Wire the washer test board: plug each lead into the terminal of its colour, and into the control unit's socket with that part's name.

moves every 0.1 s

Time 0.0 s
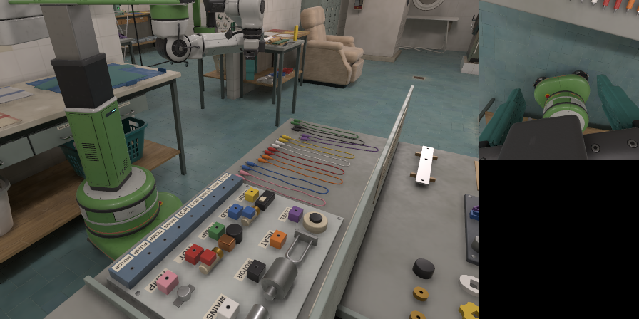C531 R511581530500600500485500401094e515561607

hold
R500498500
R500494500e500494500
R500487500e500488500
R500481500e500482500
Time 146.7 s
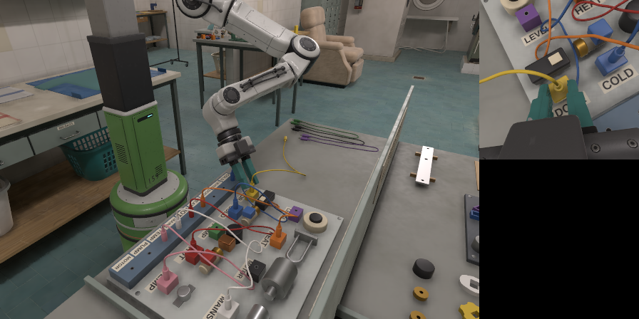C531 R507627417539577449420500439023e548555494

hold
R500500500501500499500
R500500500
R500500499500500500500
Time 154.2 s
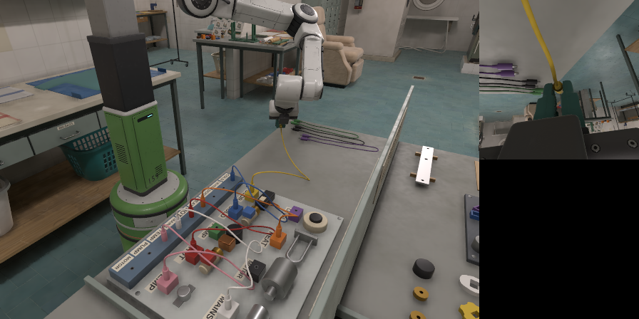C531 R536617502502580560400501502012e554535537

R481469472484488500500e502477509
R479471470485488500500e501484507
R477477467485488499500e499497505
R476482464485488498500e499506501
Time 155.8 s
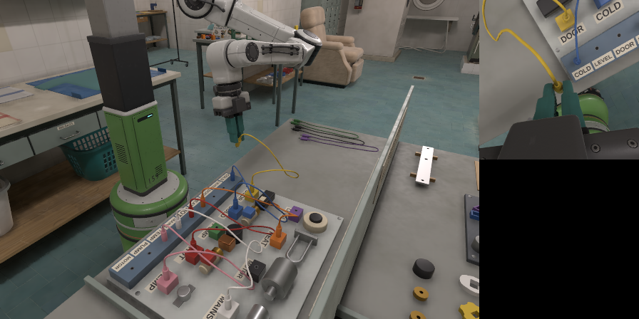C531 R496604438516597481422501438012e552551505

R476499460488488490500e486500432
R477500462488488489500e485483425
R478504463489489489500e478478423
R479510464489489489500e470483428
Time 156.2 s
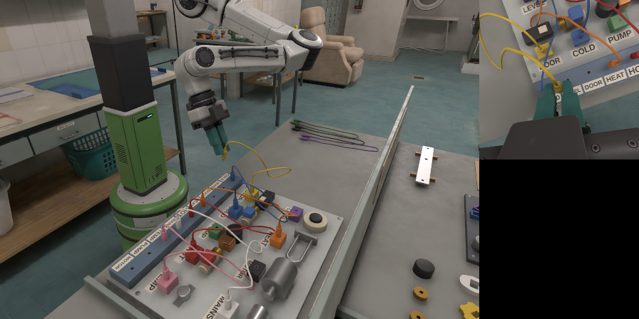C531 R487605422535589470434501425012e545548474

R482518469490489488500e464489435
R485525475491489488500e462495445
R490528482493491491500e467505464
R494528488495494494500e476514482
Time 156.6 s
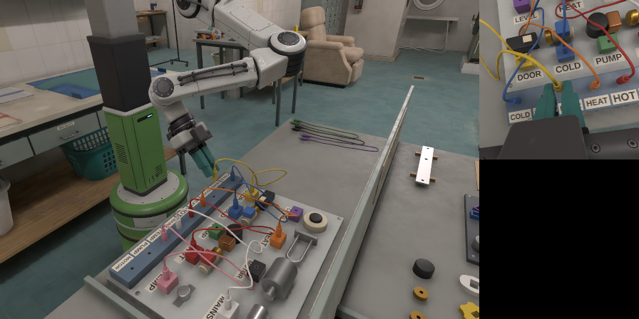C531 R481615412552578466445501416012e530546452

R497521494497497497500e487513494
R498513498
R499505500
hold
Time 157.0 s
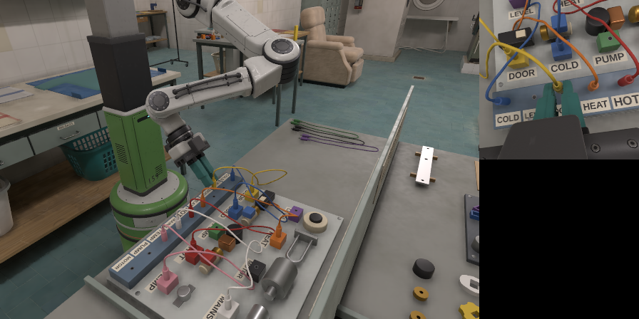C531 R481620411554577466446500416012e526550450

hold
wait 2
R499506500
R499512500
R499513500
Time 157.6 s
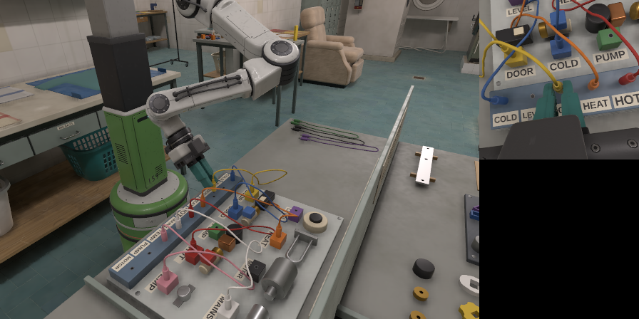C531 R480623411554577466446500416012e525551451

R500510500
R499509501
R499508501
R499508501
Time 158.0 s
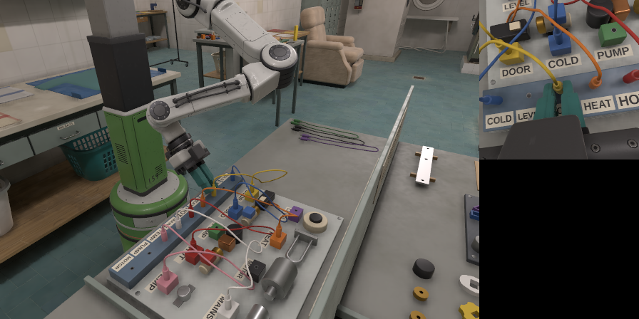C531 R480626411555576465446500416012e524553451

R499509501e498502499
R499509501
R499508501
R499508501
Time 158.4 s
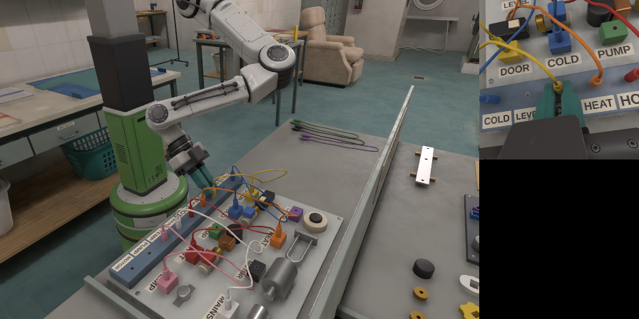C531 R480628411555575465447500415012e523554450

hold
hold
R499503501
R499499501
R499498501
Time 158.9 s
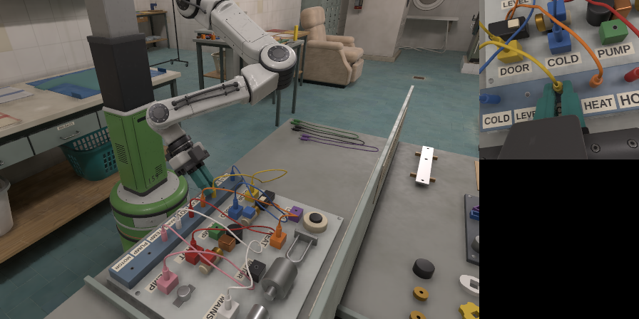C531 R480628411554576465446500416012e524554451

hold
hold
R500500500
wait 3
R500500500500500500511
hold
hold
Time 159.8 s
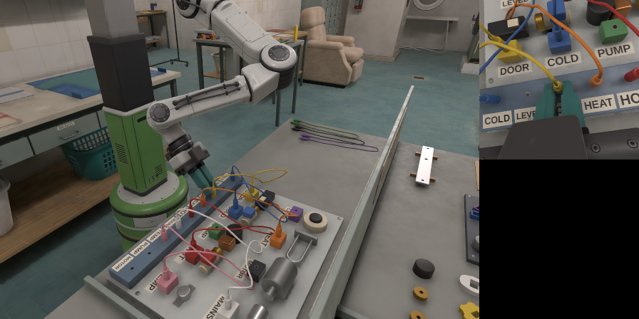C531 R480628411554577466446500416012e524554451

hold
hold
hold
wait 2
R497494502
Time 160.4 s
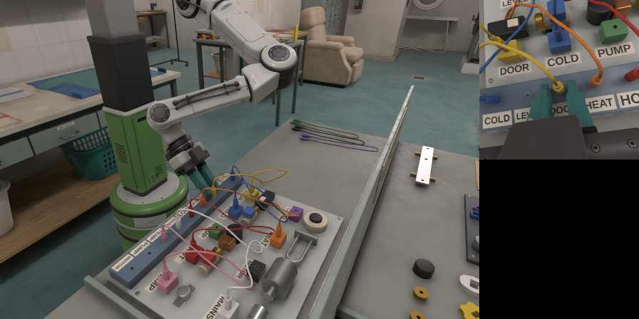C531 R480628411554577466446500416023e524554451

R495487504
R494476507501500502500e504487495
R495466511503499504500e508472491
R502459515505499507500e517461497
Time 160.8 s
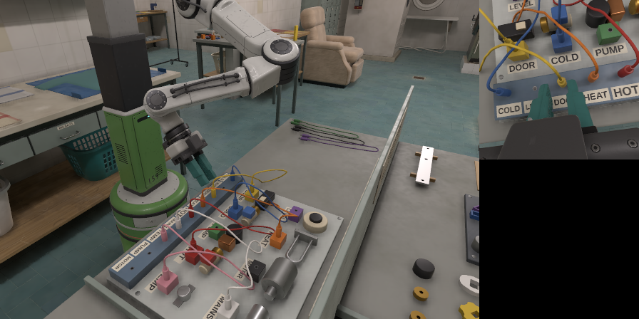C531 R478619414552579467447500415023e526548449

R510458519506499510500e528464513
R522467526507498512500e539473533
R531477532508498512500e545479549
R537488536508498512500e546484563
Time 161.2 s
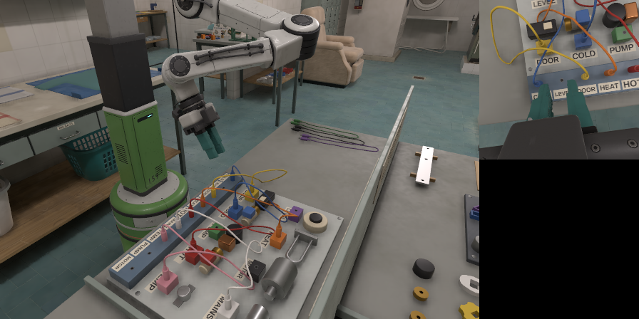C531 R486605424539589476448500414023e541535461

R539495538507498512500e542486572
R540499539507498512500e536485578
R540500539507498512500e529483582
R540501540507498512500e520483584
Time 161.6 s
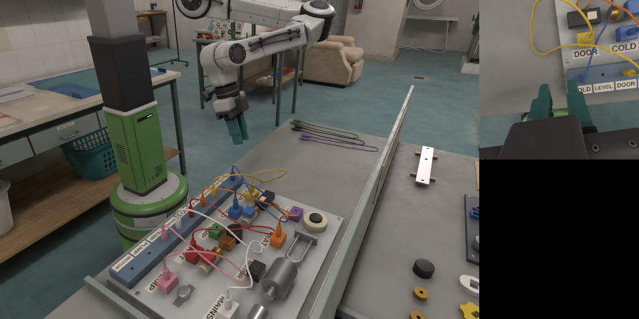C531 R502603440524596486451500413023e556529492

R540501539507498512500e512481582
R540501539507498512500
R540501539507498512500e495494576
R540500539507499513500e487510575
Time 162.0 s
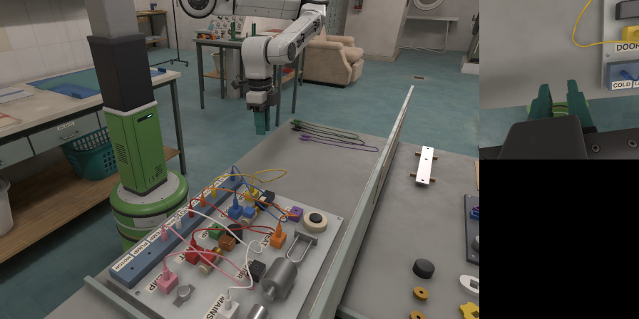C531 R519604457507600496453500412023e558523526

R540500539507499513500e483513566
R540500539507499512500e481515555
R539500539507499512500e482511543
R539503538506498512500e485505532
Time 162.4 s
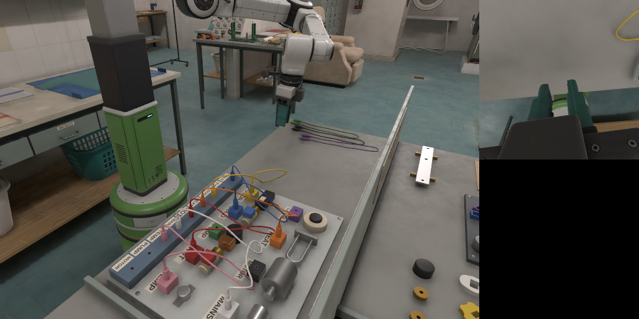C531 R536604473488599506455500411023e551529550

R539507538506498512500e489501522
R538512537506499512500e493503512
R536517536507499513500e496506506
R534522534507499513500e499510498
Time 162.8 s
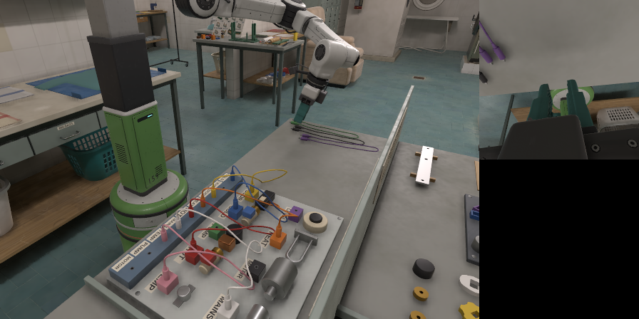C531 R552608489470594514457500410023e547530557

R533526533506499512500e501514492
R533528532506499512500e503514487
R531529530506498511500e507512480
R528526526505499509500e507511478
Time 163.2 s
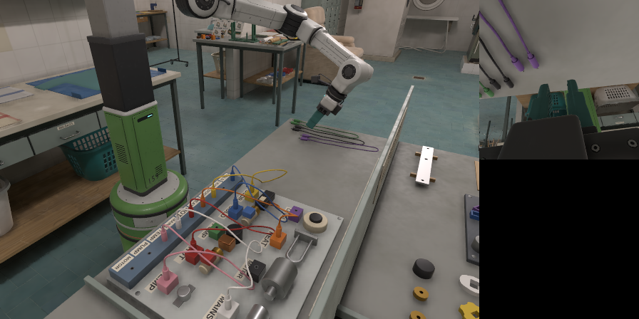C531 R565620502453586521459499409023e549536551

R523521521503499506500
R515514514502500503500
R508508508
R504503504
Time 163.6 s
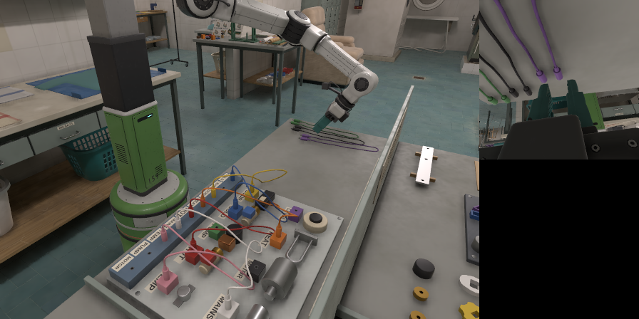C531 R572626509447582523460500409023e550540545

R502501501
hold
hold
hold
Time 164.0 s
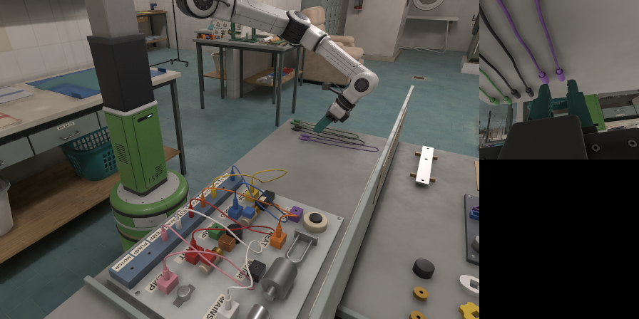C531 R573627509448582523459500409023e550540545

R497501501501499502500
R494503502502499505500
R490507504503499508500
R486509505505499510500
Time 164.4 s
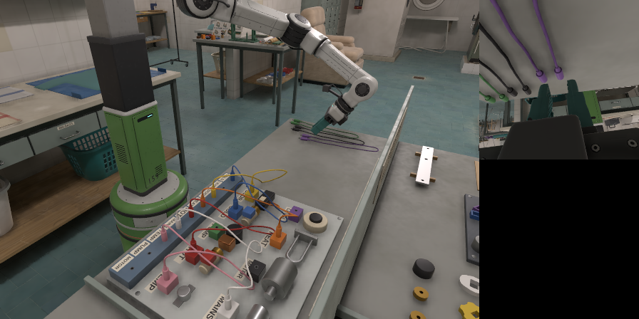C531 R570629510441577525461500408023e550543543

R484512506505499512500
R485513505505499512500
R487515505504499509500
R490515503503499505500
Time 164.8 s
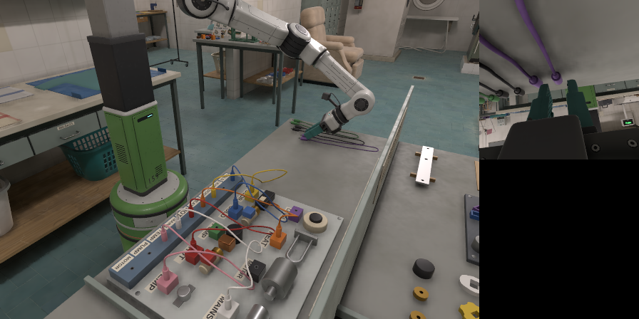C531 R564635512430565529462500407023e549550536

R494512502
R497508501500500501500
hold
hold
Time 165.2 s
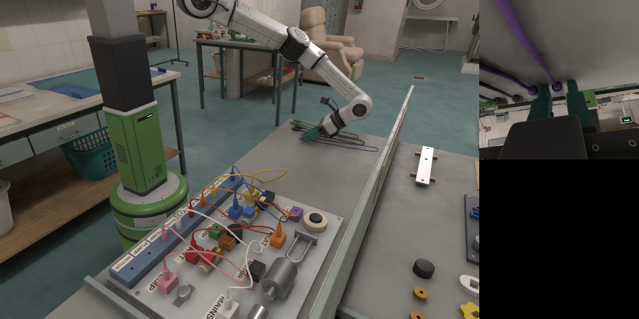C531 R563637512429564529463500407023e548553534

hold
R500500500500500500478
hold
hold
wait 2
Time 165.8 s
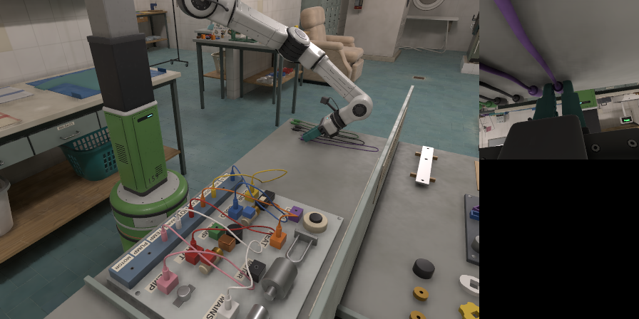C531 R563637512429564529463500407012e548553534

hold
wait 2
R499496499
R497489497500500499500
R494478493499500496500e503481520
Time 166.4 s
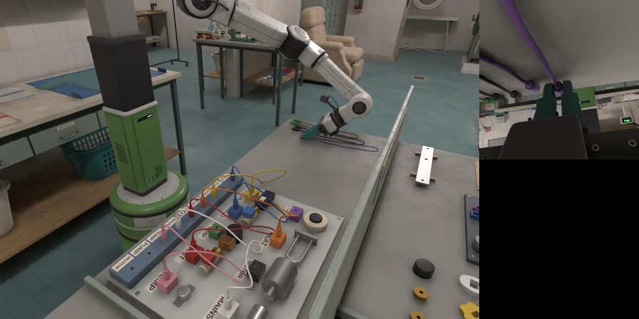C531 R562635512430565529462500407012e549552536

R490468489497501493500e502471530
R486460484495501490500e499465537
R483457479494501487500
R480457475493502484500
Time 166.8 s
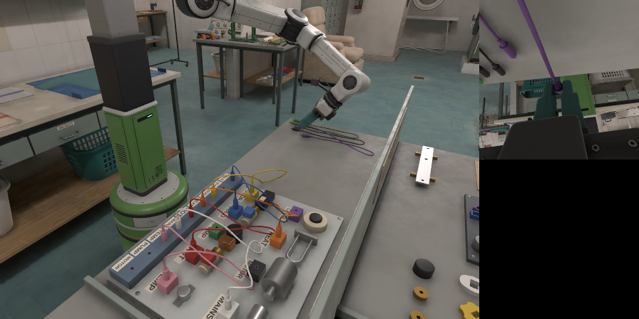C531 R556618504442578525460501408012e549539550

R477460472493502484500
R474465469492502484500
R472472466492502484500e499481509
R468481462492502484500e503486499
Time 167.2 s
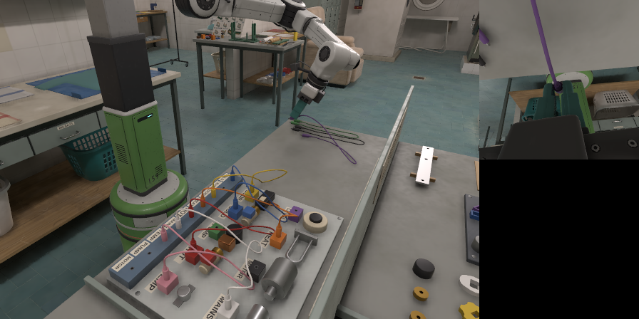C531 R545605491464592518457501409012e547529558

R466490459492502484500
R465496458492502484500
R465499458491502484500
R464500458491502484500
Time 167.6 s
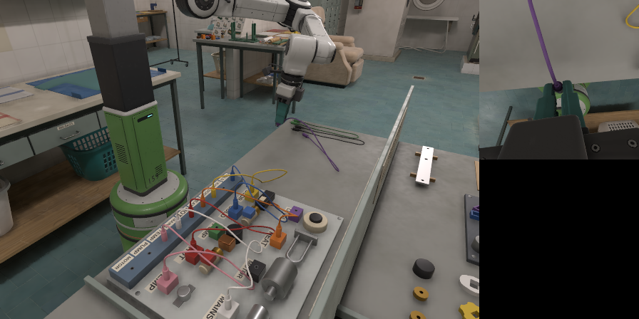C531 R531604474487599507455500411012e550528551

R464500457491502484500e516504456
R464500457492502484500
R465499457491502484500
R464499458491502484500
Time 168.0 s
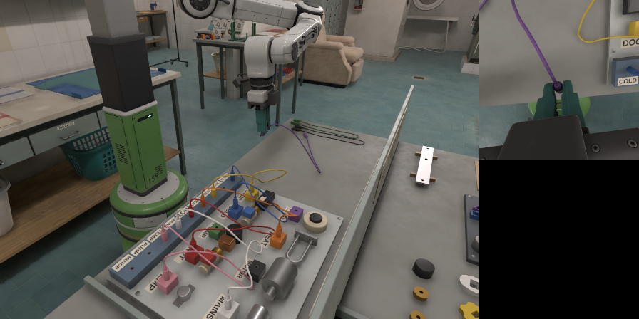C531 R516604456510599495452500412011e557532529

R464499458491502484500
R464499457491502484500e495516415
R464499457491502484500e485516411
R465502458491502484500e477507409
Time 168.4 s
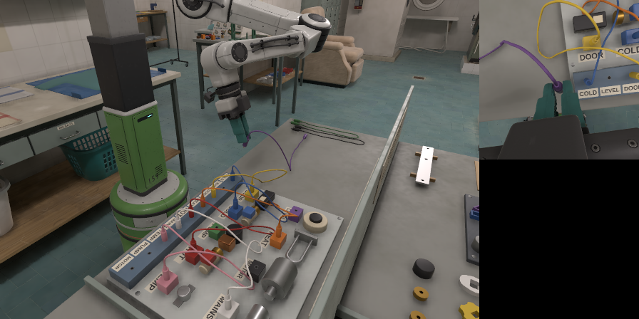C531 R501604438532593482449500414011e555539494

R466507460491502484500e468493405
R470517464490502485500e461493415
R474526469491502486500e459509436
R481530479493502489500e465520460
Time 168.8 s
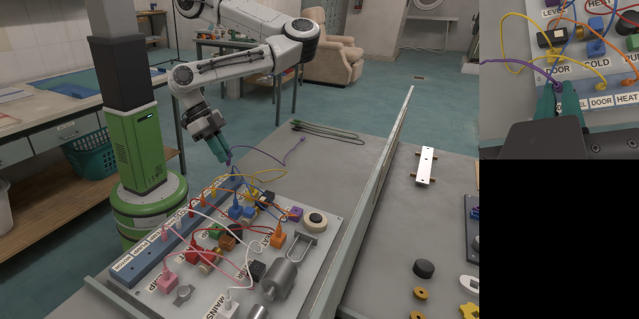C531 R489612424550581469447500415012e540539460

R488529487495502492500e474521478
R494522493497501496500e486515490
R497513497
R499506499
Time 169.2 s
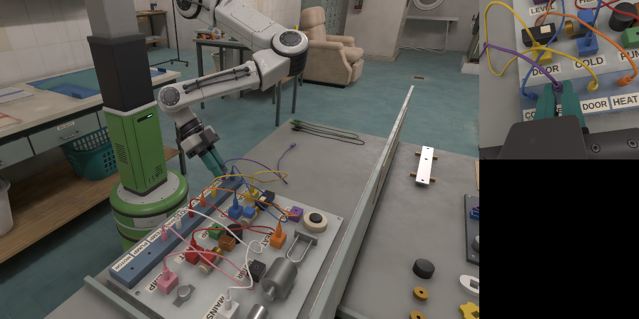C531 R487620421554577466446500416011e532546454

hold
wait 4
R500499501
hold
hold
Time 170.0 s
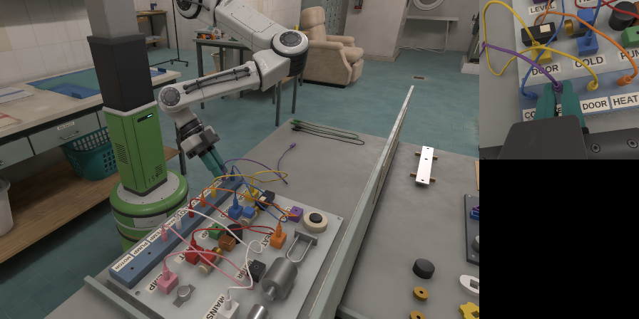C531 R487620421554577466446500416011e532546454

hold
R500506500
R500513500
R500514501
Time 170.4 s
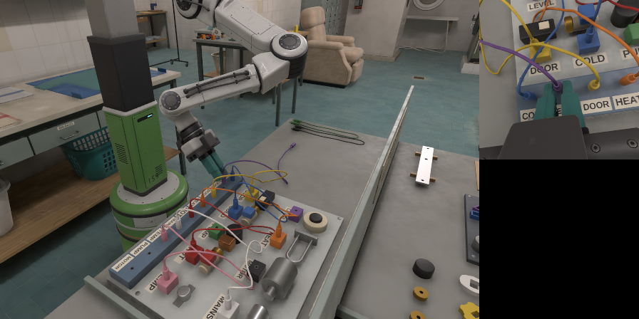C531 R487623421554577466447500415011e532547455

R499511501
R499509501
R499508501
R499508501e497502499
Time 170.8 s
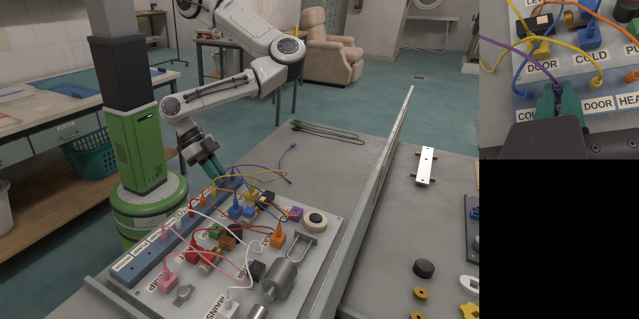C531 R487626421554576465446500416011e531550455

R499509501
R499510501
R499510502
hold
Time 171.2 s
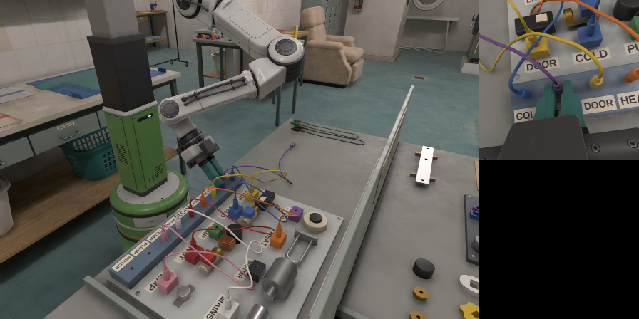C531 R486628421555576465447500416011e530550455

R500508501
hold
R500508501
hold
R500505501
R500501501
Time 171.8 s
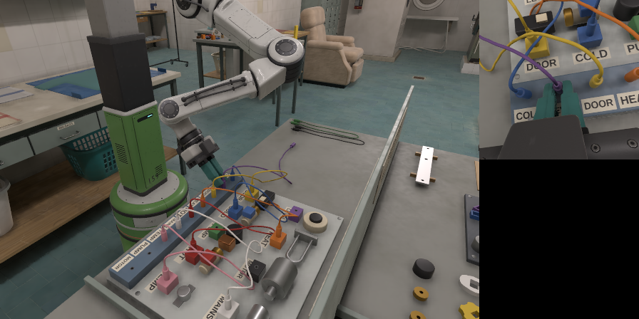C531 R486628421555576465446500416011e530550455

R500498501
hold
R500498501500500500500
hold
hold
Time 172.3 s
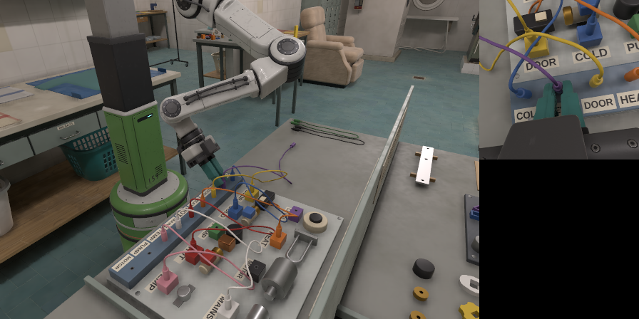C531 R486628421553577465446500416011e531550455

R500500500500500500500
hold
hold
hold
R500500500500500500511
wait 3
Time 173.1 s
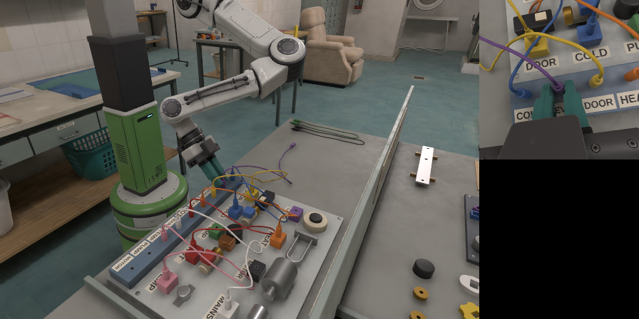C531 R486628421553577466446500416021e531550456

hold
hold
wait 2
R498494502
R496488505
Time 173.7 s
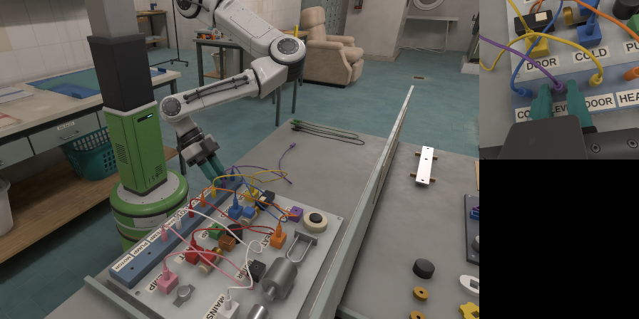C531 R486626422553577465446500416022e531550456

R494479507501503501500
R493473508503506503500e508483500
R495469509505509506500e516474505
R498469510507512508500e524468513
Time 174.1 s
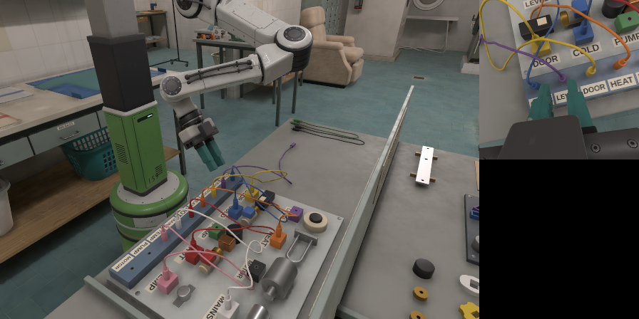C531 R484615425545582465438500422022e535543456

R504471511508514509500e529464522
R509474513509515509500
R514480518509516509500
R517486521510516509500
